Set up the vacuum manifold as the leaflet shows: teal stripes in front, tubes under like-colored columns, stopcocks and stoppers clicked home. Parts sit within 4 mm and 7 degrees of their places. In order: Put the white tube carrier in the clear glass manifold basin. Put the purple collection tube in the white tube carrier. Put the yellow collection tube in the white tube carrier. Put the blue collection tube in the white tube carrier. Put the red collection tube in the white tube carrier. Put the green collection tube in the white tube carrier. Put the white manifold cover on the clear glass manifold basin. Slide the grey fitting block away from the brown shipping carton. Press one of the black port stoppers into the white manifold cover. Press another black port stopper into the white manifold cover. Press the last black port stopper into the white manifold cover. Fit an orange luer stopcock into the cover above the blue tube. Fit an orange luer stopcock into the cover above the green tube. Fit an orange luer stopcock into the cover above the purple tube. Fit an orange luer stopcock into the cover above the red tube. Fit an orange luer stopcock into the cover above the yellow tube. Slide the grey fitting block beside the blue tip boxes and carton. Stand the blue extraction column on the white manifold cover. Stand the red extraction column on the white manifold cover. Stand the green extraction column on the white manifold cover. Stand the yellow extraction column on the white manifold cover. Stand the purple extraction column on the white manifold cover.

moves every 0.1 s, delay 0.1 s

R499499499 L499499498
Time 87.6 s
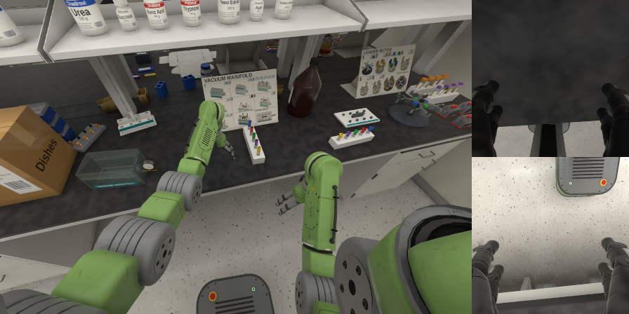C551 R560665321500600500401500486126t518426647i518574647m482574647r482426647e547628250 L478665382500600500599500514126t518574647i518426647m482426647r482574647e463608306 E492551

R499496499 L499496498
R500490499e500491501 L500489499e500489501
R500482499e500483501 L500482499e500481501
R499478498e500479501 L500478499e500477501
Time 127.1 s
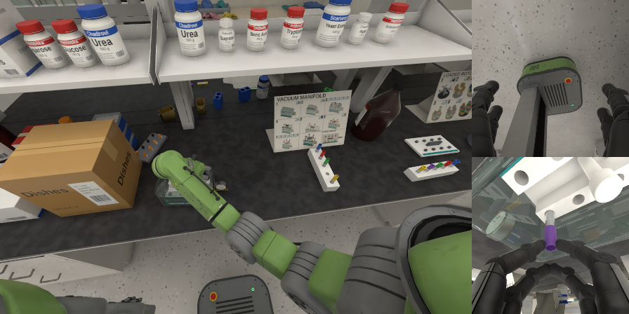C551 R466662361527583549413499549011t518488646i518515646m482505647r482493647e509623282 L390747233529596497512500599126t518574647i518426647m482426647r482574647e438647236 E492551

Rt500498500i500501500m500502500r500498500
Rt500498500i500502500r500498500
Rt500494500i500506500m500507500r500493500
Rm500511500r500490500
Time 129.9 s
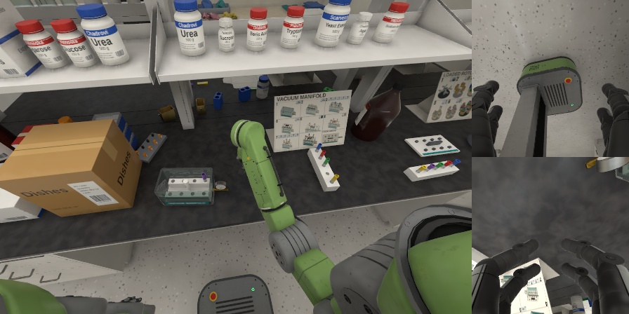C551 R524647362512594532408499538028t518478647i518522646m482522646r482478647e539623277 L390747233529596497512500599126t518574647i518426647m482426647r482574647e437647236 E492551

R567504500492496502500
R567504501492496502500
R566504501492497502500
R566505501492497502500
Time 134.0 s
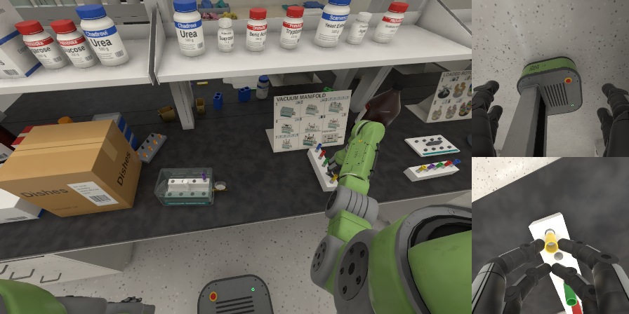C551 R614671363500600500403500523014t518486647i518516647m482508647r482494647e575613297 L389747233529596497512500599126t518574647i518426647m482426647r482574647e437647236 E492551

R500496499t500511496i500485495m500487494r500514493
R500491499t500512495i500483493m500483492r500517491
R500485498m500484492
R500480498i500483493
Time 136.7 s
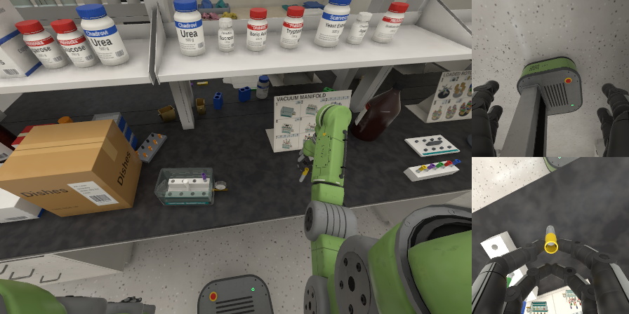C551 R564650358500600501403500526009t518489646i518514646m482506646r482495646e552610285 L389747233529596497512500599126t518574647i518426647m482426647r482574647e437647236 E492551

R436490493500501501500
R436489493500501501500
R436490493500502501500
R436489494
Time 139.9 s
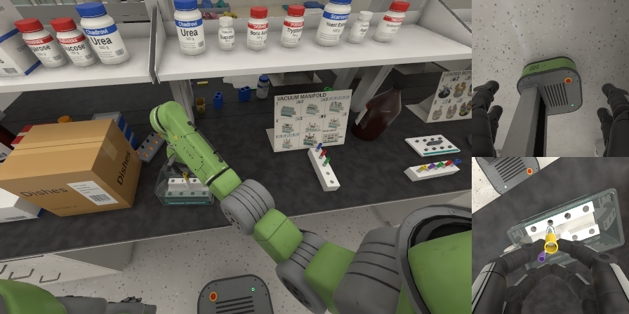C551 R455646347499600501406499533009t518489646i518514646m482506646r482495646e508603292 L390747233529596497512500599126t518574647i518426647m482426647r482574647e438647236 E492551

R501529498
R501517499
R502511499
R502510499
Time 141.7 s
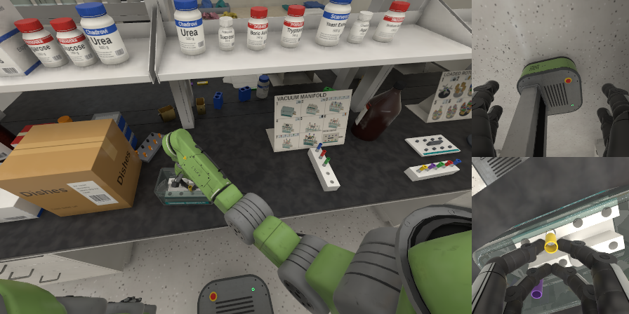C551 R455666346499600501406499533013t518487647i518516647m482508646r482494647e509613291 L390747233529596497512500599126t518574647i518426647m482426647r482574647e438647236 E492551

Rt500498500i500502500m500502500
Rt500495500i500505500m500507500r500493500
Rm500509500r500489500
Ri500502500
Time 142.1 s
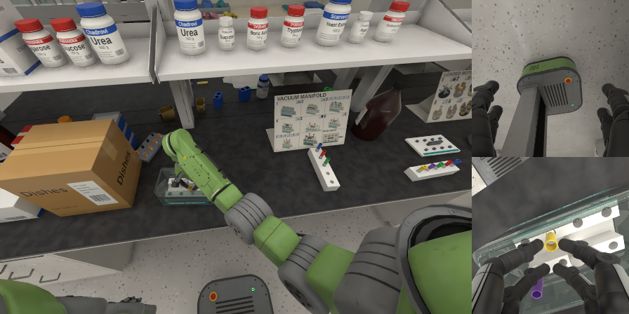C551 R455666346499600501406499533022t518482647i518520647m482514646r482488647e509613291 L390747233529596497512500599126t518574647i518426647m482426647r482574647e438647236 E492551

Ri500499500
R501499499i500498500m500502500
R501497499
R501495499
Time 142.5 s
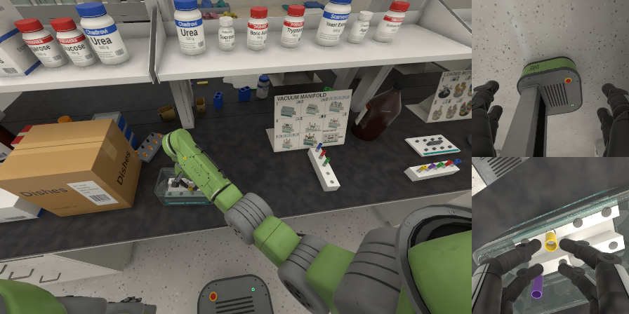C551 R455665346499600501406499533021t518481647i518519647m482518646r482482647e509612291 L390747233529596497512500599126t518574647i518426647m482426647r482574647e438647236 E492551

R501490499
R501484499
R501477499
R501474499
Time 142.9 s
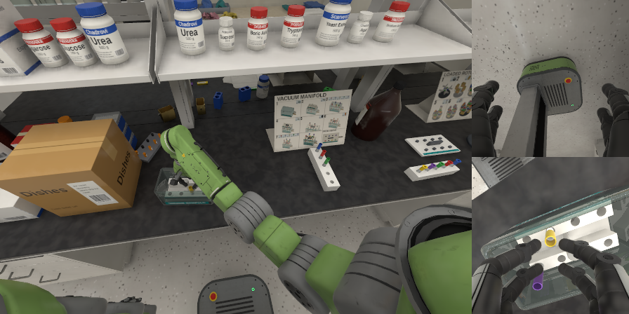C551 R455660346499600501406498533021t518481647i518519647m482518646r482482647e508610291 L390747233529596497512500599126t518574647i518426647m482426647r482574647e438647236 E492551

R501482499
hold
R502499499
hold
R504498500t500497500i500503500m500503500r500497500
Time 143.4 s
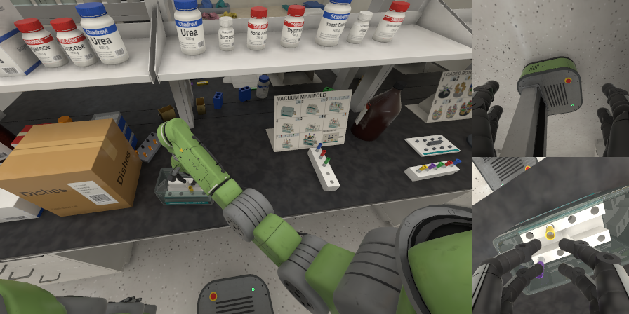C551 R455655346499600501406498533021t518481647i518519647m482518646r482482647e508608291 L390747233529596497512500599126t518574647i518426647m482426647r482574647e438647236 E492551

R515493505m500504500r500496500e507495501
R530487511i500503500e514492501 Le497497500
R545485517503501499500t500499500
R556488520505501497500
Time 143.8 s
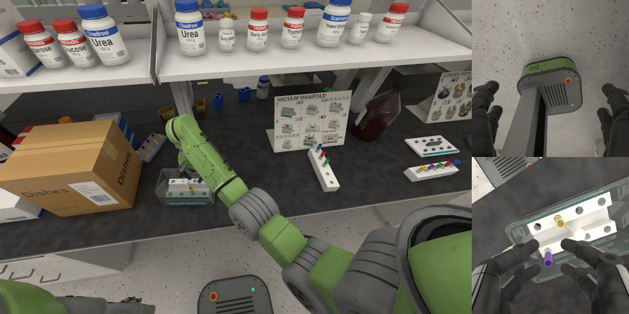C551 R466652351499600502406498533027t518479647i518522647m482522647r482478647e514607291 L390747233529596497512500599126t518574647i518426647m482426647r482574647e438647236 E492551

R561489523507501497500
R563492523507501497500
R563495524507501496500
R563496524507501496500
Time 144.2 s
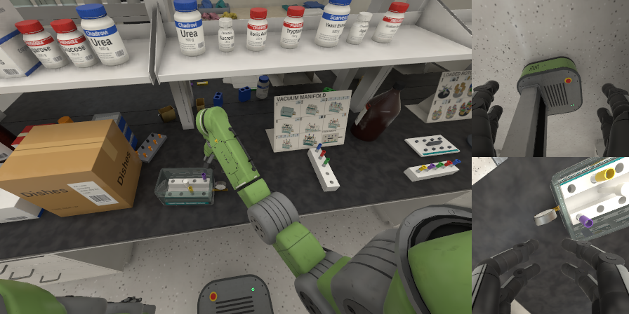C551 R490649361502599512406498534028t518478647i518522647m482522647r482478647e525609289 L390747233529596497512500599126t518574647i518426647m482426647r482574647e437647236 E492551

R563497524507501496500
R563499524507501496500e523505498
R564500524508502496500e522505499
R564500524508502497500e521506499
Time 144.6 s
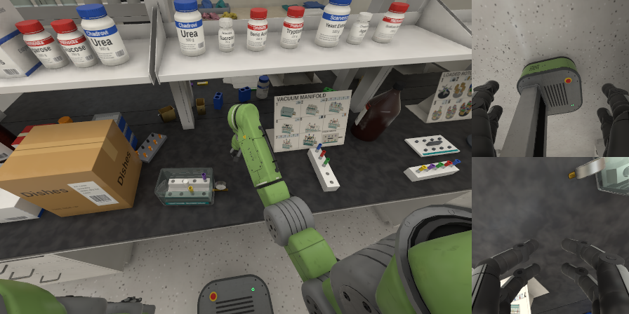C551 R516648371507597522407499536028t518478647i518522647m482522647r482478647e535612288 L390747233529596497512500599126t518574647i518426647m482426647r482574647e437647236 E492551

R564501524507501497500
R563501524507501497500
R563502524507501496500
R563502524508501496500
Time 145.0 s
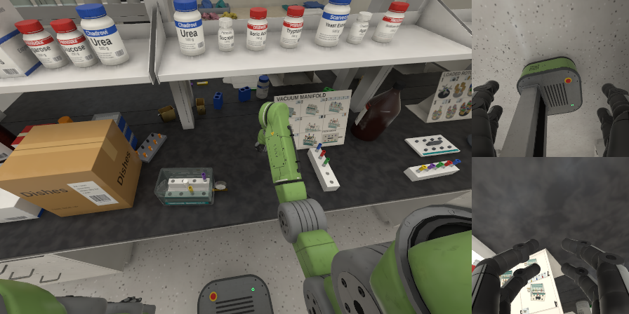C551 R542649382511594531407499537028t518478647i518522647m482522647r482478647e543614290 L390747233529596497512500599126t518574647i518426647m482426647r482574647e437647236 E492551

R563503524508501497500
R562504523508501497500
R563505524508501497500
R563506524508501496500
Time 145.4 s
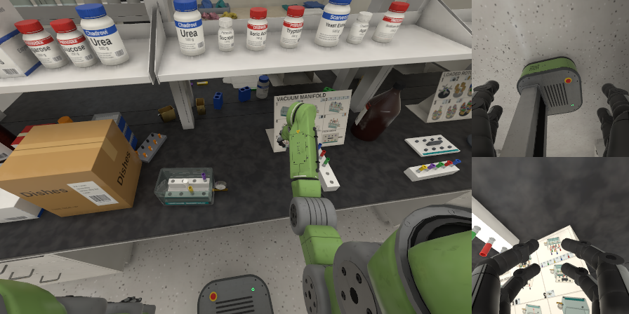C551 R571651394516590541407499538028t518478647i518522647m482522647r482478647e551616294 L390747233529596497512500599126t518574647i518426647m482426647r482574647e437647236 E492551

R562507524507501496500e522498513
R562508524507501497500e523495513
R561511523507501497500
R558514522506501498500
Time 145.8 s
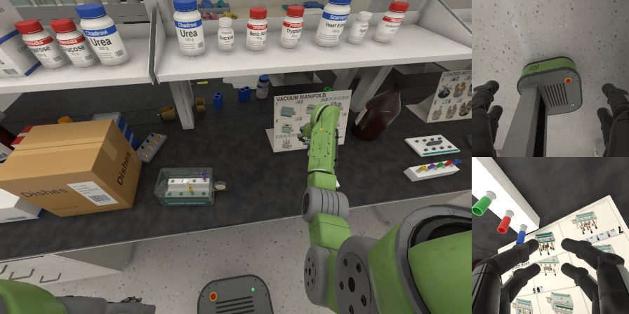C551 R594654403520586547408500539028t518478647i518522647m482522647r482478647e561614300 L390747233529596497512500599126t518574647i518426647m482426647r482574647e437647236 E492551

R549515519
R537515514502500499500
R520510507
R507503502
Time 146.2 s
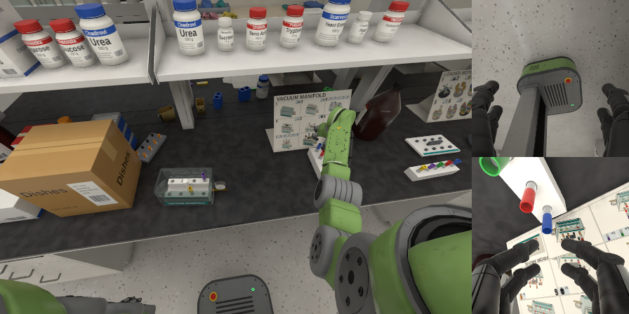C551 R610660409521585549408500539028t518478647i518522647m482522647r482478647e568611306 L389747232529596497512500599126t518574647i518426647m482426647r482574647e437647236 E492551

hold
hold
hold
hold
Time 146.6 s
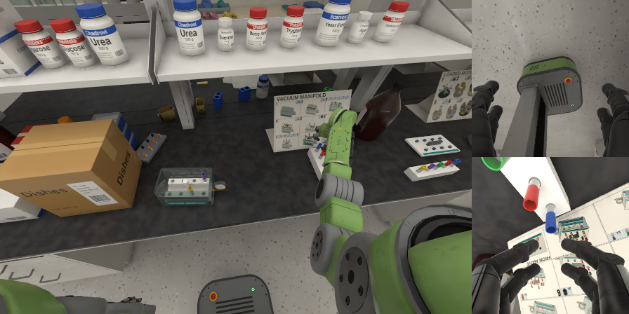C551 R610660409521584550408500539028t518478647i518522647m482522647r482478647e569611306 L390747233529596497512500599126t518574647i518426647m482426647r482574647e437647236 E492551

R499500500
hold
R499499499
hold
hold
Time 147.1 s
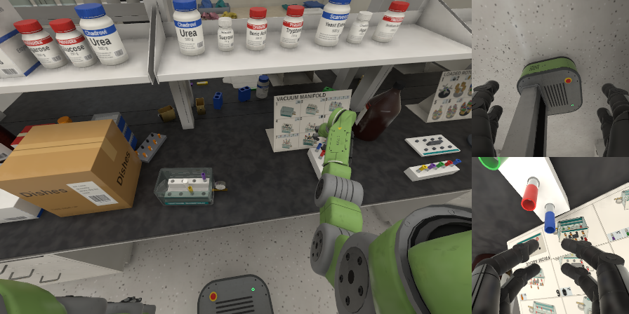C551 R610660409521584550408500539028t518478647i518522647m482522647r482478647e569611306 L389747233529596497512500599126t518574647i518426647m482426647r482574647e437647236 E492551

hold
R500507499501499500500
R499514498
R499517498
R500513499t500503500i500497500m500497500r500503500
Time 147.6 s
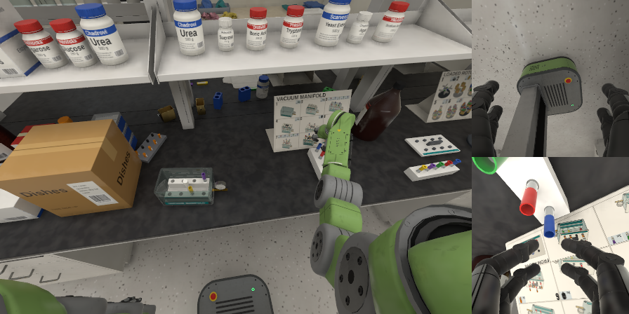C551 R609664409521584550408500538028t518478647i518522647m482522647r482478647e568613305 L389747233529596497512500599126t518574647i518426647m482426647r482574647e437647236 E492551

R500510499t500505500i500495500m500495500r500506500
R500507498t500505500i500495500
Rt500505500i500495500m500495500r500506500
Rt500505500i500495500m500495500r500506500
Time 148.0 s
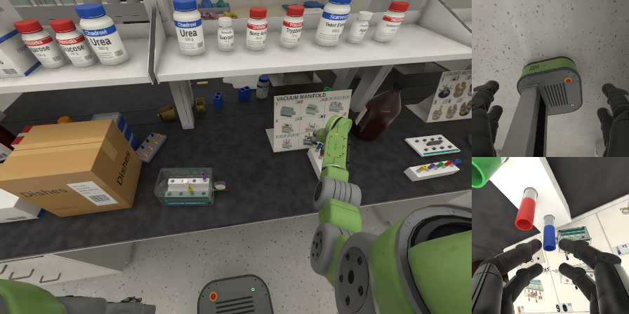C551 R609668409521584551408500538018t518483647i518517647m482518647r482483647e568614305 L389747232529596497512500599126t518574647i518426647m482426647r482574647e437647236 E492551

Rt500505500i500495500m500495500r500506500
Rt500505500i500495500m500495500r500506500
Rt500500499i500500499m500495500r500506500
Rt500499499i500500499m500495500r500506499
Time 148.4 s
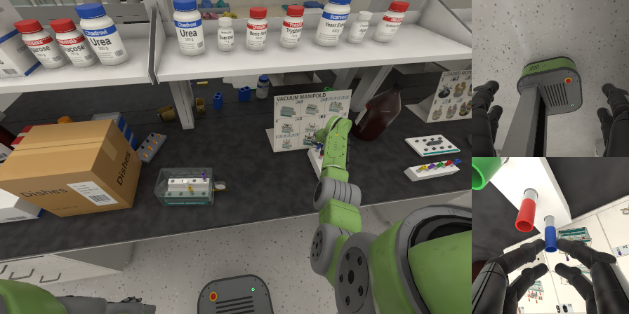C551 R609668409521584551408500538012t518487647i518515648m482512647r482490647e568614305 L389747233529596497512500599126t518574647i518426647m482426647r482574647e437647236 E492551

Rm500495500r500505499
Rm500495500
Rt500503499i500496498m500497498r500503498
Rt500507497i500490496m500491495r500509495
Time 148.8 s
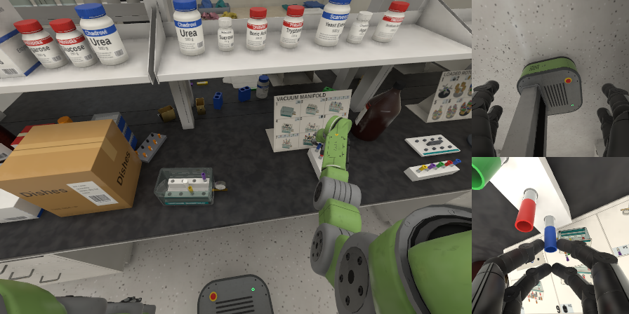C551 R609668409521584551408500538014t518486646i518515647m482508647r482494647e568614305 L389747233529596497512500599126t518574647i518426647m482426647r482574647e437647236 E492551

R500496499t500511495i500484493m500486492r500515492
R500492499t500511496i500484494m500485493r500516493
R500485499r500515493
R500479499
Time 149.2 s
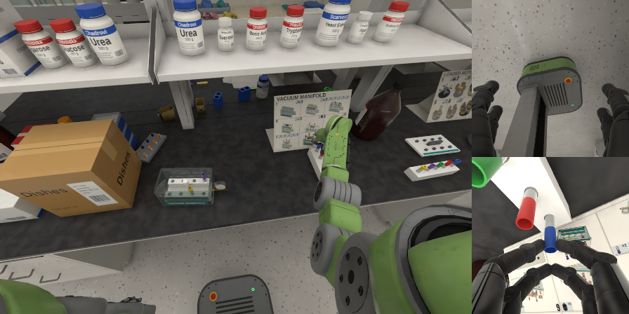C551 R609665409521584551408500538010t518488646i518513646m482507646r482496646e568613305 L389747232529596497512500599126t518574647i518426647m482426647r482574647e437647236 E492551

R500472499m500485493
R500470499
R500479499
hold
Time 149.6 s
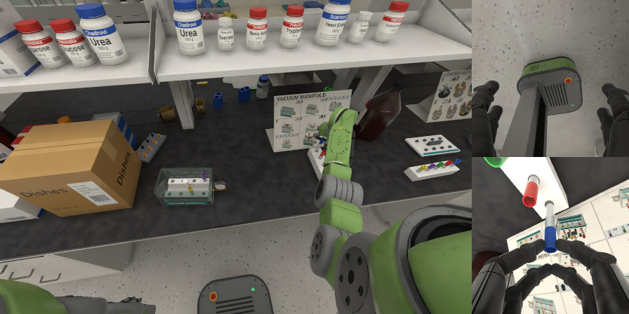C551 R609655409521584551408500538010t518488646i518513646m482507646r482496646e569611306 L389747233529596497512500599126t518574647i518426647m482426647r482574647e437647236 E492551

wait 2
R500499499
hold
R500498498
hold
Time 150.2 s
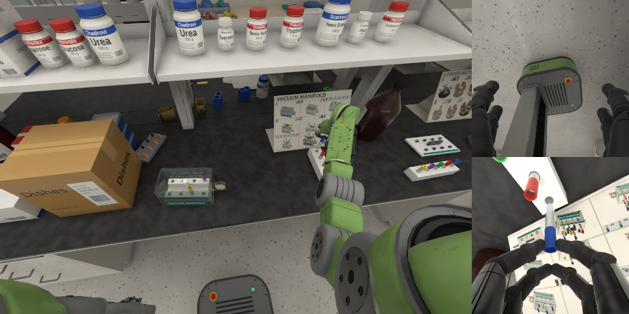C551 R609655409521584551408500538010t518488646i518513646m482507646r482496646e569610306 L389747232529596497512500599126t518574647i518426647m482426647r482574647e437647236 E492551

R500499498
hold
hold
hold
R486491493
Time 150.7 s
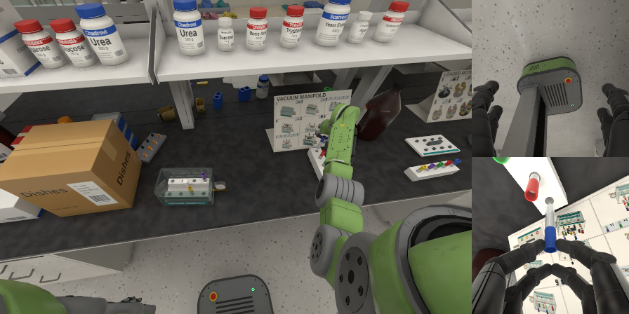C551 R609654408521584550408500538010t518488646i518513646m482507646r482496646e569611305 L389747232529596497512500599126t518574647i518426647m482426647r482574647e437647236 E492551

R470482487
R453478481
R443479478500499500500
R438481476e472506477 Le499500500
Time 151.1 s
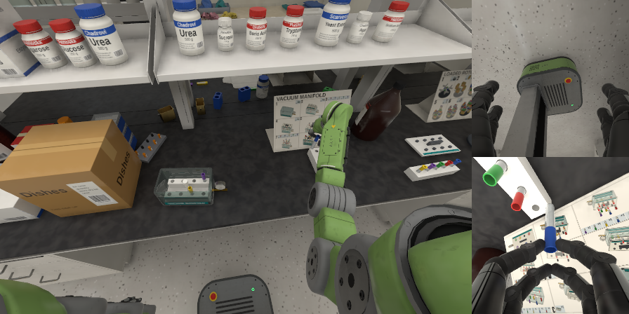C551 R592647402521583551407500538010t518488646i518513646m482507646r482496646e560615298 L389747232529596497512500599126t518574647i518426647m482426647r482574647e437647236 E492551

R437483475
R436486475
R436488475499499500500
R436489476
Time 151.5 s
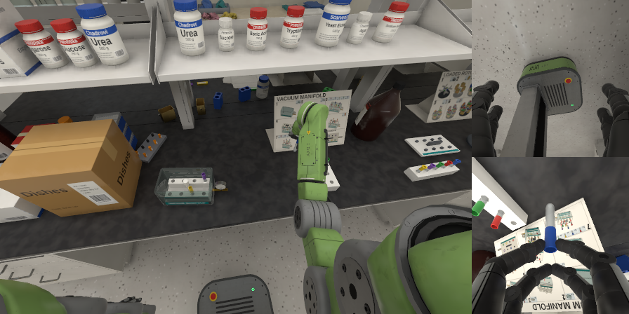C551 R566641393521583551407500537010t518488646i518513646m482507646r482496646e549617289 L390747233529596497512500599126t518574647i518426647m482426647r482574647e438647236 E492551

R436489475499499501500
R435489475
R435490474
R435491474500499500500e480496489
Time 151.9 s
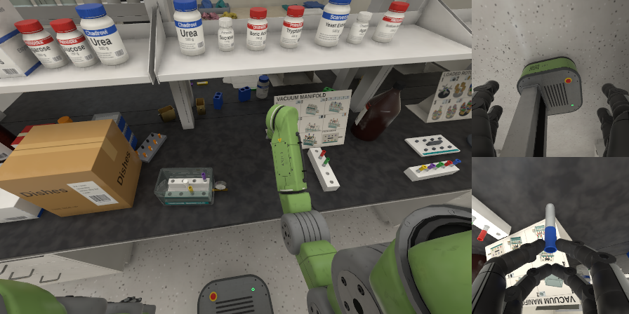C551 R536636381520583551407500536010t518488646i518513646m482507646r482496646e541618282 L390747233529596497512500599126t518574647i518426647m482426647r482574647e438647236 E492551

R436492475e480493490 Le499499500
R436492475
R436493474499499501500
R436492475
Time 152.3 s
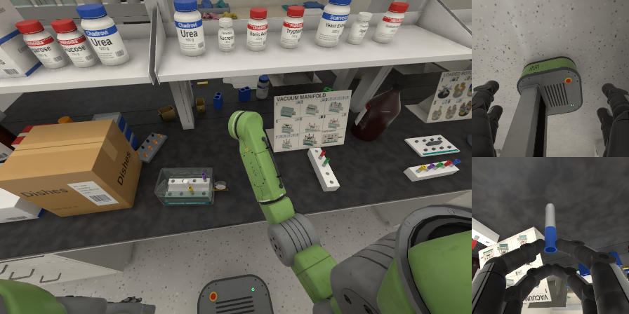C551 R513634373520583552406500535010t518488646i518513646m482507646r482496646e532616279 L390747233529596497512500599126t518574647i518426647m482426647r482574647e437647236 E492551

R436494475
R436494474
R436495474500499500500
R436495474
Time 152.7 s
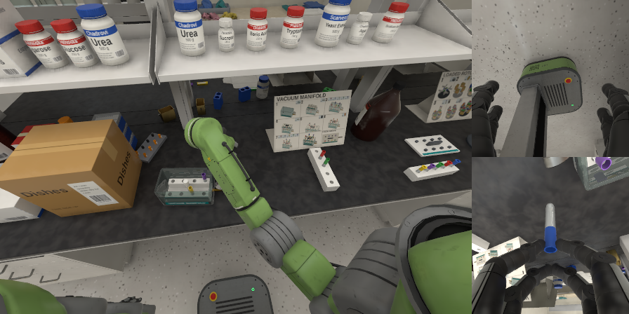C551 R485631362520583552406501535010t518488646i518513646m482507646r482496646e521612279 L390747233529596496512500599126t518574647i518426647m482426647r482574647e438647236 E492551

R437496474500499501500e467485499
R437497475500499501500e465484499
R437499475500498501500e463484499
R438502475e461486499
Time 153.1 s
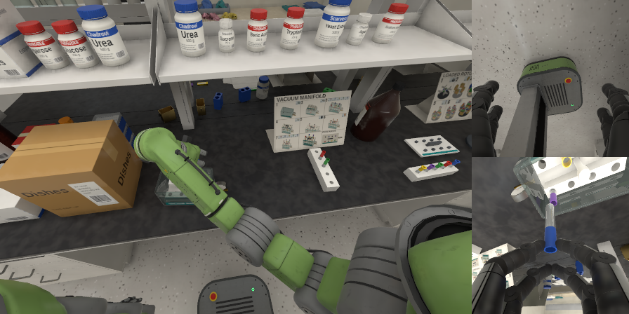C551 R455631351519583552406501534010t518488646i518513646m482507646r482496646e506606279 L390748233529596497512500599126t518574647i518426647m482426647r482574647e438647236 E492551

R440504476e461485498
R449508479e467487498
R461509483
R479507490
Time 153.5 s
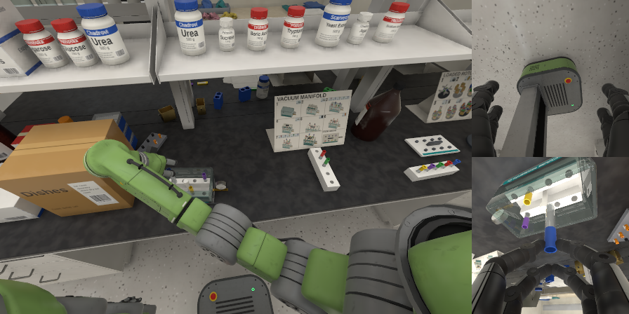C551 R437633344520583552406501534010t518488646i518513646m482507646r482496646e492599278 L390747233529596497512500599126t518574647i518426647m482426647r482574647e439647236 E492551

hold
hold
R503499501
hold
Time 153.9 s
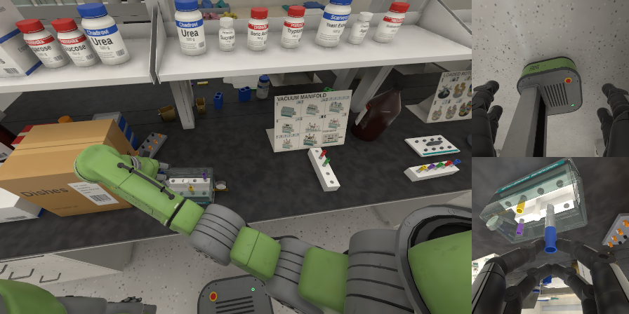C551 R435634343518583552406500533010t518488646i518513646m482507646r482496646e491600278 L390747233529596497512500599126t518574647i518426647m482426647r482574647e438647236 E492551

R502500502
R507501516
R512502531499500500500
R516503540
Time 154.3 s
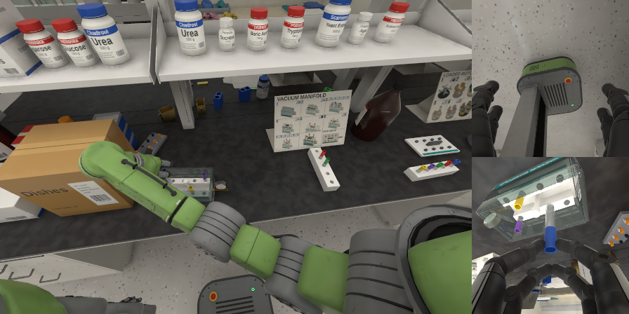C551 R438635352519584551406501533010t518488646i518513646m482507646r482496646e492599282 L390747233529596497512500599126t518574647i518426647m482426647r482574647e439648237 E492551

R516508539
R511519526
R506530512
R502537502
